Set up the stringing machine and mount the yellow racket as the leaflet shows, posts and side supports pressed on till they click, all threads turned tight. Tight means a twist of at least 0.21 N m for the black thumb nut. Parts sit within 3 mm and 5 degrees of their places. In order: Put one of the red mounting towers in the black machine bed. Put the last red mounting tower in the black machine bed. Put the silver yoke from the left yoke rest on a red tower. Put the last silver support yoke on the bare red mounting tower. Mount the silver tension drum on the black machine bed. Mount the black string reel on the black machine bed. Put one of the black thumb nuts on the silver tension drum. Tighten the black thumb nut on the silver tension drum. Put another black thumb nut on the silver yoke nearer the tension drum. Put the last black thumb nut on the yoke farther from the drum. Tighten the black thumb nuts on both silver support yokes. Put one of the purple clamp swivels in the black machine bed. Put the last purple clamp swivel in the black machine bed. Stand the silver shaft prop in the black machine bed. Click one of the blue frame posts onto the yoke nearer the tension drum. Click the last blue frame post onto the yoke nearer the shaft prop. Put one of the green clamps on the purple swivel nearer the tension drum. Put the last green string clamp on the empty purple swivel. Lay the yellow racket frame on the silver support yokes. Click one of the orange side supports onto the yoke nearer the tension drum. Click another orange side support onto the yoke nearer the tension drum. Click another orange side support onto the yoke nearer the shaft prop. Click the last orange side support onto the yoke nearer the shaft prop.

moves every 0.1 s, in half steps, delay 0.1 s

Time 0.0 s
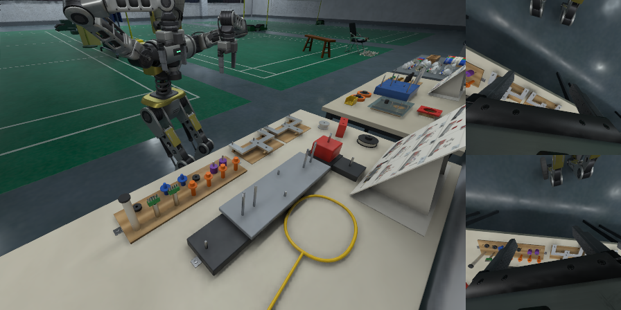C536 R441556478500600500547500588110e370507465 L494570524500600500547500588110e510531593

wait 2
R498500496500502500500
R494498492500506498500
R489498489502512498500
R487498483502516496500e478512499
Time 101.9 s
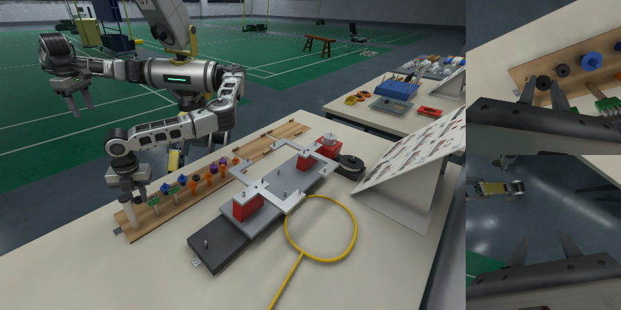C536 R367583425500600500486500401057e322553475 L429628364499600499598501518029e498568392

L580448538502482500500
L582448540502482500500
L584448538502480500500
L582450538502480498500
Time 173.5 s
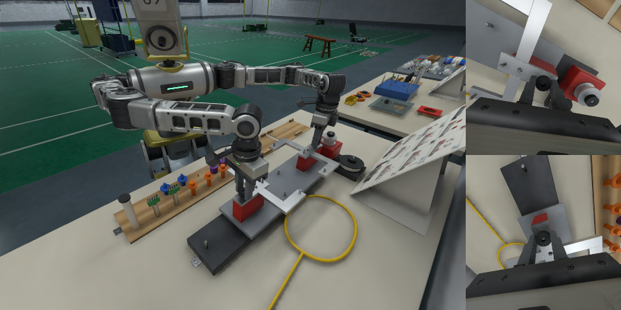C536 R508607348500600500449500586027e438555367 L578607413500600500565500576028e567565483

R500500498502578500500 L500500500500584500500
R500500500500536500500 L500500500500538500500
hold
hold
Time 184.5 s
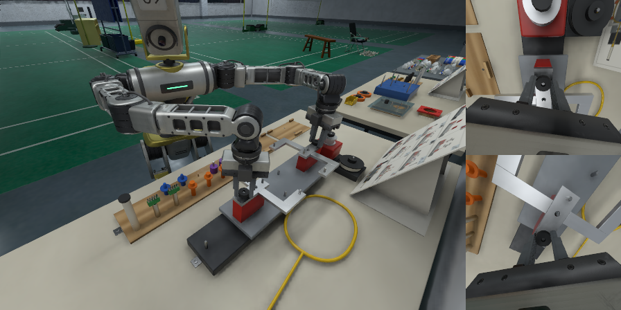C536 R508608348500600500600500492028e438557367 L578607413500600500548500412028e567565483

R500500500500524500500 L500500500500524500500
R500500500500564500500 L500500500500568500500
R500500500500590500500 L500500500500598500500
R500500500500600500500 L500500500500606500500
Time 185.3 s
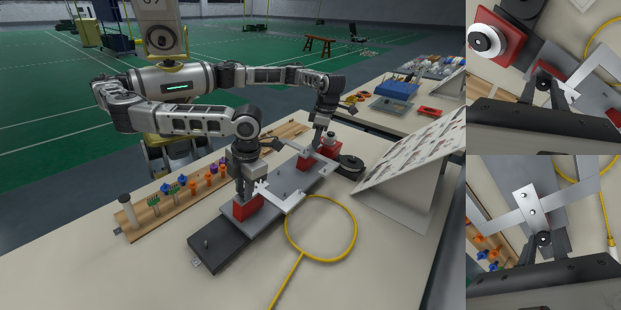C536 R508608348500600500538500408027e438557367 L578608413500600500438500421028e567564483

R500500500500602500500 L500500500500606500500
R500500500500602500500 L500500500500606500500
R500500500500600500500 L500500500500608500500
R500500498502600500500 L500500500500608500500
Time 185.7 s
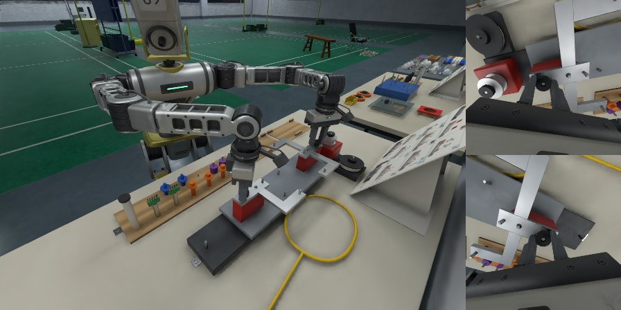C536 R508608348500600500463500407027e438556367 L578608413500600500400500492028e567565483

R500500498502600500500 L500500500500606500500
R500500498500600500500 L500500500500606502500e500494500
R500500498500600500500 L500500500500608502500
R500500498500602500500 L500502500500608500500
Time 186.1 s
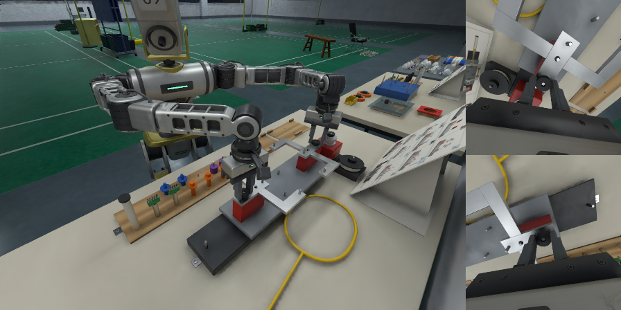C536 R508608348500600500409500459027e438556367 L578608413500600500426500567028e567564483

R500500498500602502500 L500502500500606500500
R500500498500600502500 L500502500500606500500
R500500498500600500500 L500502500500608500500
R500500498500600500500 L500502500500608500500
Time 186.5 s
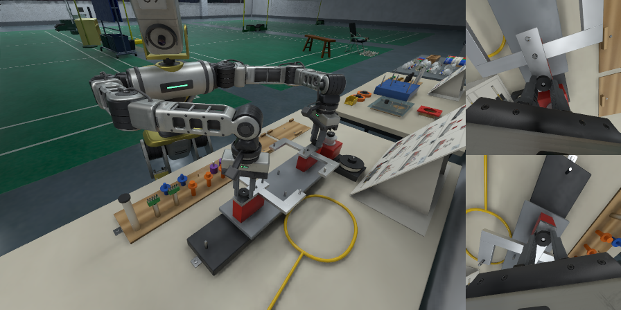C536 R508608348500600501406500535027e438555367 L578608413500600500499500600028e567565483

R500500498500600502500 L500502500500606500500
R500500498500600502500 L500502500500606500500
R500500498500602500500 L500502500500606500500e502494502
R500500498500602500500 L500502500500608500500
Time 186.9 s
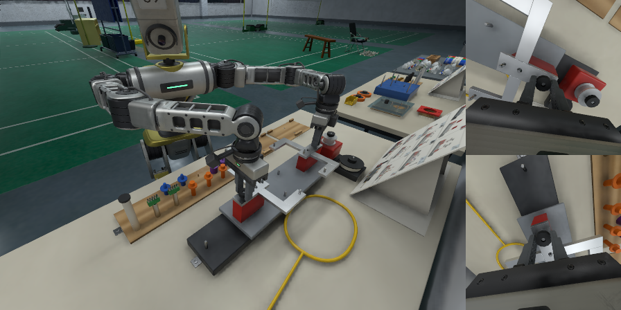C536 R508608348500600500448500586027e438555367 L578608413500600500565500576028e567565483

R500500498500578500500 L500502500500584500500
R500500500500536500500 L500502500500538500500
hold
hold
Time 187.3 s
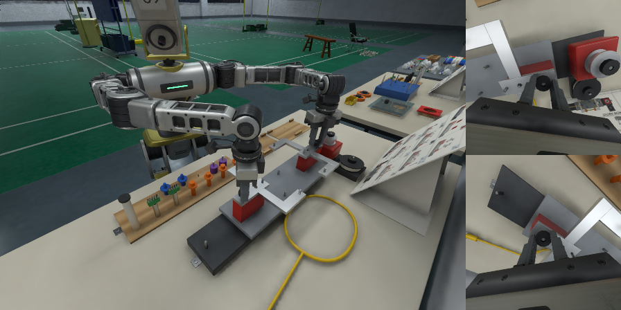C536 R508608348500600500501500600027e438555367 L578608413500600500596500528028e567564483

R500500500500500500512 L500500500500500500512
hold
hold
R500500500
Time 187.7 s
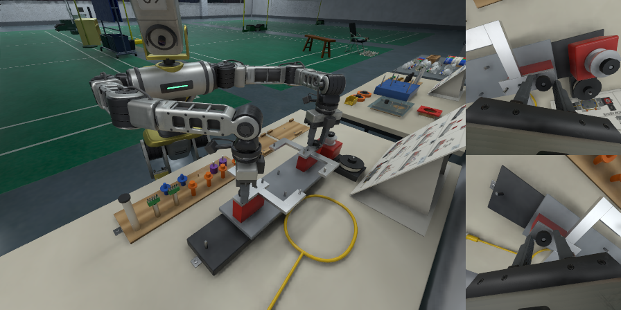C536 R508608348500600500501500600039e438555367 L578608413500600500596500527040e567564483

R500500500500492500500 L500500500500492500500
R500500500500456500500 L500500500500454500500
R500502500500420500500 L500500500500414500500
R500502500500404500500 L500500498500398500500
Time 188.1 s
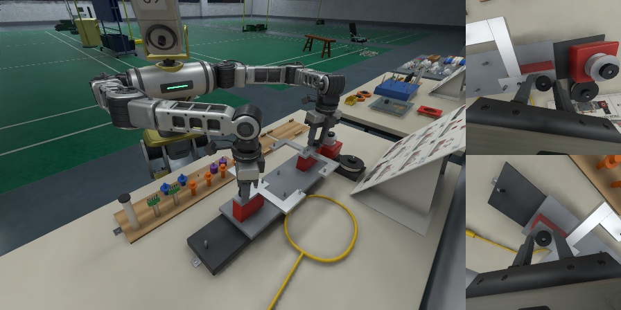C536 R508608348500600500478500598039e438555367 L578608413500600500587500550040e567565483

R500500500500400500500 L500500498500394500500
R500500500500400500500 L502500500500392500500
R500500500500400500500e500502502 L500500500500392500500e500494502
R500500500500398500500 L500500500500394500500
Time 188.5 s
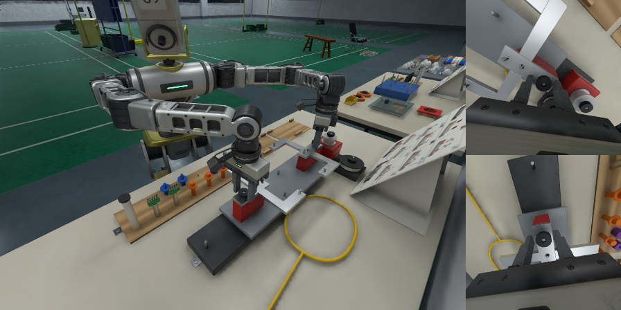C536 R508608348500600501417500555039e438556367 L578608413500600500523500597040e567564483

R500498500500398500500 L500498500500394500500
R500498502500400500500 L500500500500394500500
R500502502500400498500 L500502500500394500500
R500502500500400498500 L500500500500394500500
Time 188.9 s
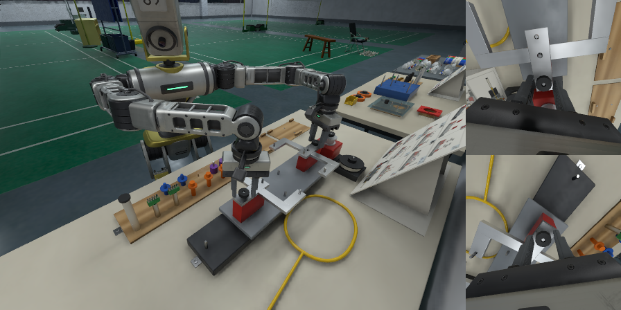C536 R508608348500600501400500490039e438556367 L578608413500600500453500588040e567564483

R500500498500400500500 L500500500500392500500
R500498500500400500500 L500500500500392500500
R500500500500400500500 L500500500500394500500e502496502
R500500500500400498500 L500500500500394500500
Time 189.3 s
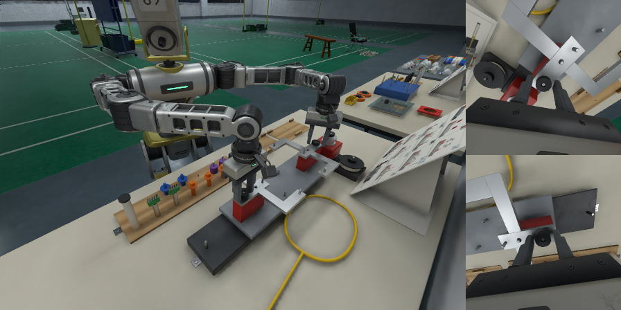C536 R508608348500600501435500424039e438556367 L578608413500600500403500526040e567565483

R502500500500400498500 L500500500500394500500
R500500500500400500500 L500500500500394500500
R500500500500400500500 L500500500500394500500
R500500500500400500500 L500500500500394500500
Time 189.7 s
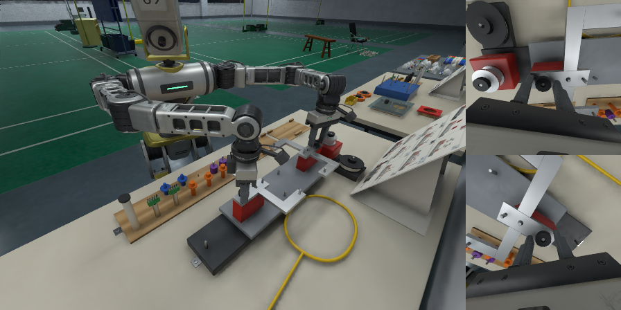C536 R508608348500600501517501401039e438557367 L578608413499600500421499439040e567565483

R500500500500400500500e502500502 L500500500502392500500e500494500
R500500500500400498500 L500500500502392500500
R500500500500400498500 L500500500500394500500
R500500500500400500500 L500500500500394500500
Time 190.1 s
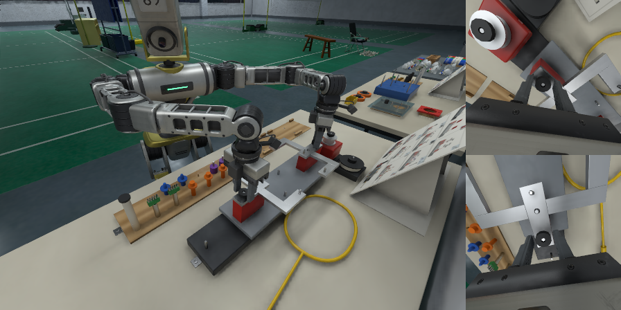C536 R508608348500600500575500433039e438557367 L578608413499600500481500402040e567564483

R500500500500406500500 L500500500500400500500
R500500500500442500500 L500500500500438500500
R500500500500480500500
hold
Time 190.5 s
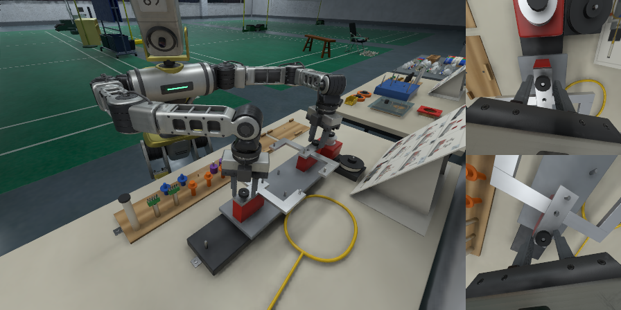C536 R508608348500600500600500492039e438557367 L578608413500600500547500412040e567565483

hold
R500500500500502500479 L500500500500500500479
hold
hold
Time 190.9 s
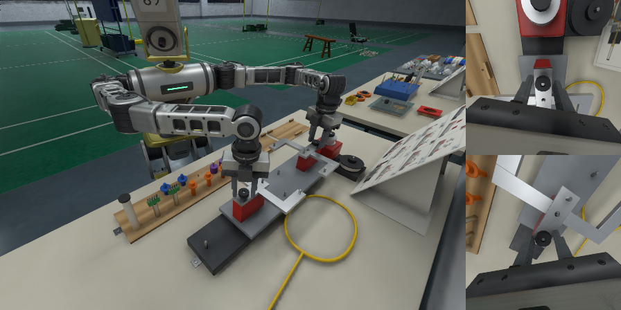C536 R508608348500600500600500492028e438557367 L578608413500600500547500412040e567565483

hold
hold
hold
hold
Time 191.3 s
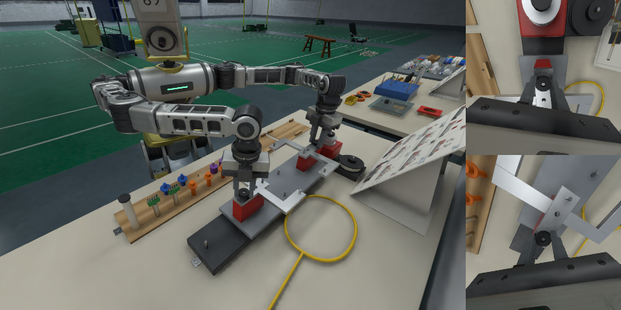C536 R508608348500600501600500491028e438557367 L578608413500600500547500412028e567565483

hold
R500500500500506500500 L500500500500508500500
R500500500500542500500 L500500500500546500500
R500500500500582500500 L500500500500586500500
R500500500500598500500 L500500500500602500500
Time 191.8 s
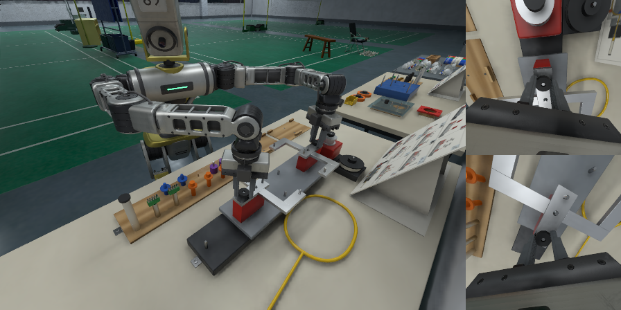C536 R508608348500600500597500478028e438557367 L578608413499600500533500406027e567565483

R500500500500600500500 L500500500500606500500
R500500500500600500500 L500500500500608500500e502496500
R500500500500600500500 L500500500500608500500
R500500500500600500500 L500500500498606500500
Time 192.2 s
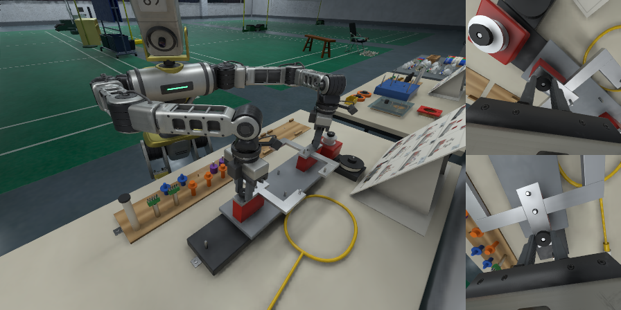C536 R508608348500600500555500417028e438557367 L578608413500600500455500411027e567565483

R500500500500600502500 L500500500498606500500
R500500500500600502500 L500500500500606500500
R500502500500600500500 L500500500500608500500
R500502500500600500500 L500500500500608500500e502496502
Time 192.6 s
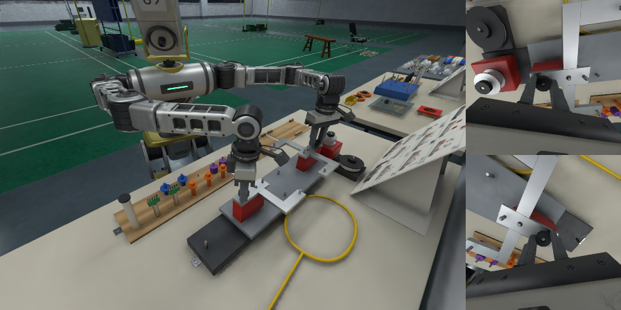C536 R508608348500600500482500402028e438556367 L578608413500600500404500472027e567565483

R500502500500600500500 L500500500500606500500
R500502500500600500500 L500500500500606500500
R500502498500602500500 L500500500500608502500
R500502498500602500500 L500500500500608502500
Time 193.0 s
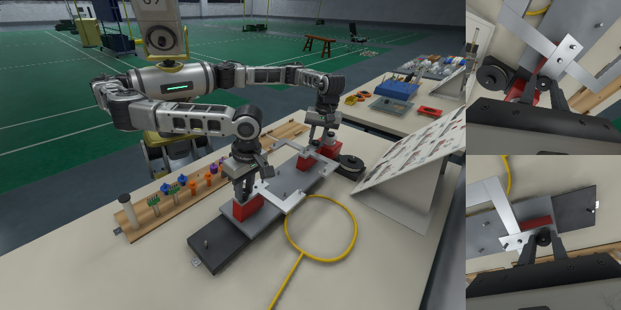C536 R508608348500600500418500442028e438556367 L578608413500600500414500551027e567565483

R500502498500600500500 L500500500500606500500
R500502498500600500500 L500500500500606500500e502496500
R500502498500600500500 L500500500500606500500
R500502498500600500500 L500500500500608500500
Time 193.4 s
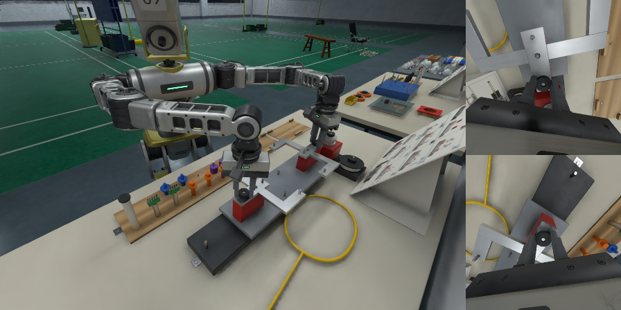C536 R508608348500600500403500525028e438555367 L578608413500600500489500599027e567565483

R500502498500600500500 L500500500500608500500
R500502498500602500500 L500500500500606500500
R500502498500602500500 L500500500500606500500
R500502498500600500500 L500500500500608500500e502496500
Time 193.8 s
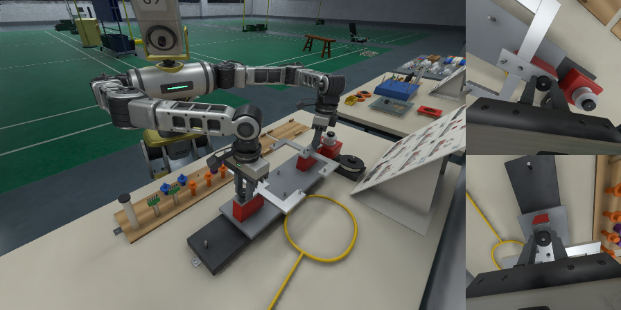C536 R508608348500600500440500580028e438555367 L578608413500600500557500582027e567565483

R500502500500592500500 L500500500500600500500
R500502500500558500500 L500500500500560500500
L500500500500520500500
hold
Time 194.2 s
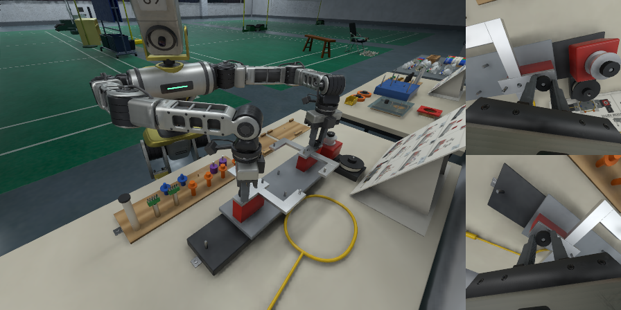C536 R508608348500600500500500600028e438554367 L578608413500600500596500528027e567565483

hold
R500502500500500500512 L500500500500500500513
hold
hold
